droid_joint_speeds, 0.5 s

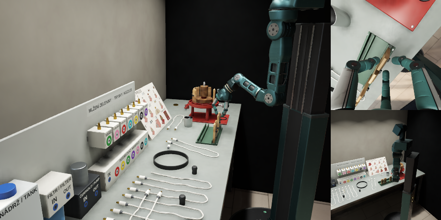R joints 73 -7 116 32 -73 137, 244 -291 116, 12 -7 -99, -87 48 -13, 34, tips 0 -25 153, 22 13 153, -22 13 153. Torso joints 841. Base. Camera 926 1255 637, -20 -94 -29, -98 21 -1

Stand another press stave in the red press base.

[0.00, -0.01, -0.07, 0.01, 0.07, -0.04, 0.85, 0.000, 0.011, -0.002, -0.012, -0.007, -0.004, 0.012, -0.007, -0.004, 0.000, 0.000, 0.000, 0.000]
